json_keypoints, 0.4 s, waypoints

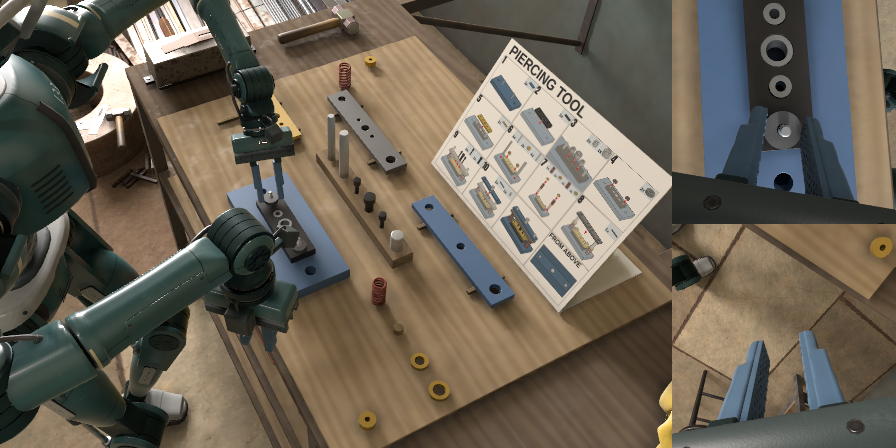R 464 -269 229, 1 -1 -100, 96 -26 1, 25. L 420 142 73, 14 -48 -87, -96 -27 -1, 27. Base. Camera 605 -768 1065, -4 65 -76, 100 6 -1
{"right": {"points": [462.9, -268.3, 349.4, 442.1, -263.1, 229.3, 485.3, -275.0, 229.6]}, "left": {"points": [403.2, 199.1, 177.7, 397.1, 135.9, 73.2, 442.1, 148.3, 73.5]}, "base": [0.0, 0.0, 0.000]}

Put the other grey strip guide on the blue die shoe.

{"left": {"points": [403.2, 199.1, 172.8, 390.0, 133.8, 68.3, 449.5, 150.3, 68.7]}, "base": [0.1, -0.3, 0.000]}
